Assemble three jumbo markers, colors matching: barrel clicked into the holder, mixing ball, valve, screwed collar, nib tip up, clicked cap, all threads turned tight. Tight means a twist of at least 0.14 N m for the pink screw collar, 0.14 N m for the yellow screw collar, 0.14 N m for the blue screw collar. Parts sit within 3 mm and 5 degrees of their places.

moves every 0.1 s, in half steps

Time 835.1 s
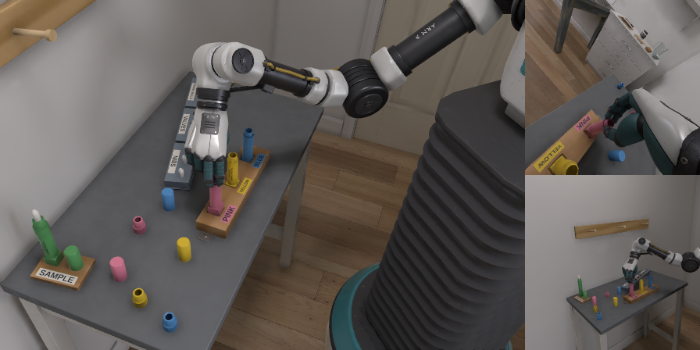C545 R488679419497600497495497400011t515532624i524558625m506558625r490543556l478542552e562651461

R504512498498500502500t501517495i498493498m500491496
R504520500
R502522502i499492497
R504528502498500500500l501500499
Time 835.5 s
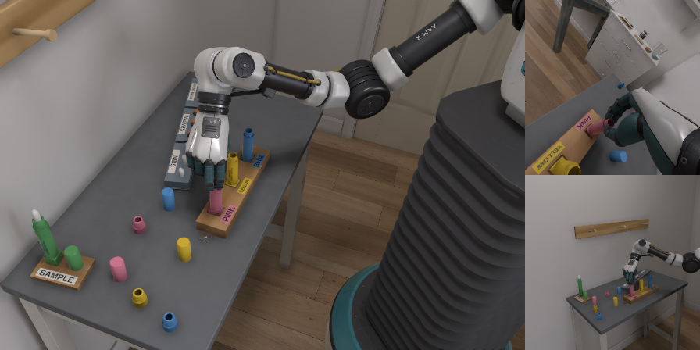C545 R488682419496600496495496400010t515533624i524558625m507558625r490543556l478542552e563652462

R504528502
R504530504
R504532504t502518494i498494498m499493498
R504528502
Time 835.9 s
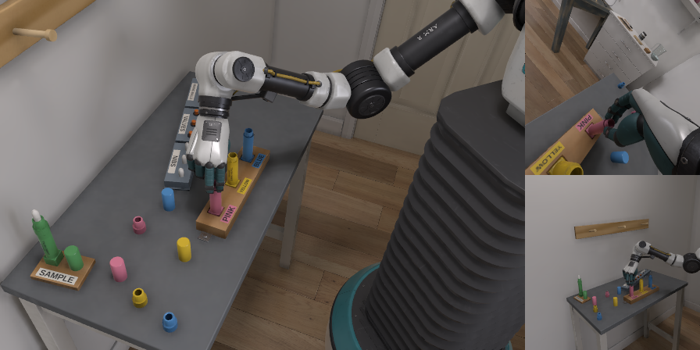C545 R488683419495600494495494400010t515532625i524557624m507557624r490543556l478542551e564653462

R504532502
hold
hold
R502524502
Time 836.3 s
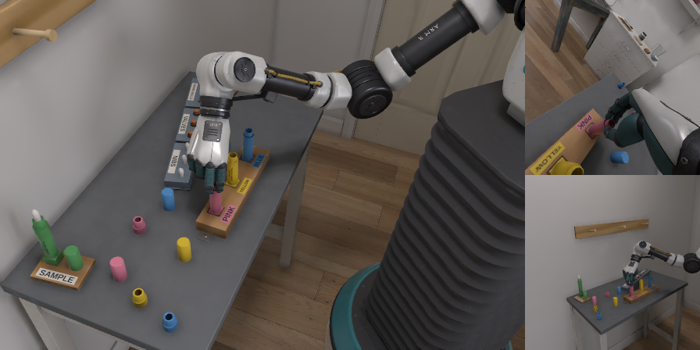C545 R488684419494600494495494400010t514531624i523557624m506557623r490543556l478542551e564653462

R502518502
R502510502
R502504500
R502502500
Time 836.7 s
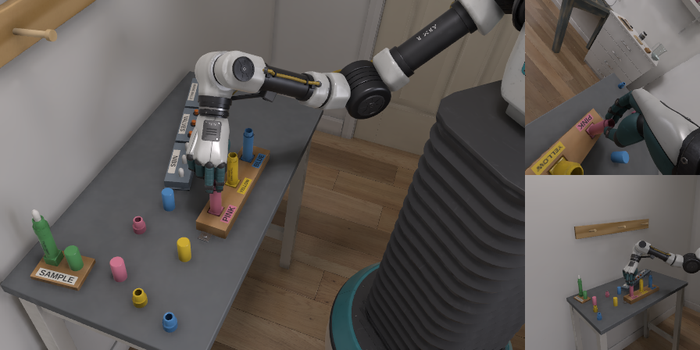C545 R488683419496600495495495400010t514532624i523557625m506557624r490543556l478542551e564653462

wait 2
Rt501509498i500497499m500496499
Rt500499500i500499500m500499500
Rt500498500i500502500m500502500
Rt500496500i500504500m500505500
Rt500491500i500512500m500513501r500499502l500499501
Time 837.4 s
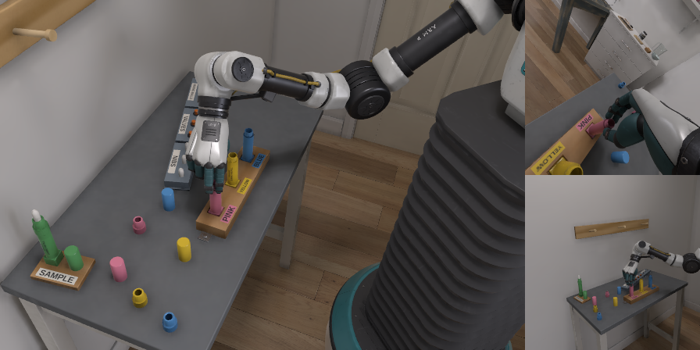C545 R488684419496600495495495400016t514528625i523560625m506559623r490543556l478542551e564653462

Rt500487499i500515500m500519501r500499504l501497503
Rt501491500m500519502l501498505
Rt501497500m500507501r500499506l500499503
R504496500m500499500l500500502
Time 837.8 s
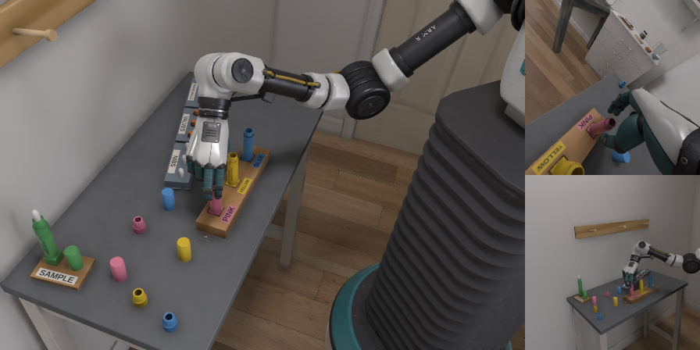C545 R488684419496600495495495400042t515518624i523574625m506577625r490541562l478539555e564653462

Rt500502500m500497500r500499504l500501503
R502492500i500500501r500500502
R502482500r500500502l500500503
R502470498
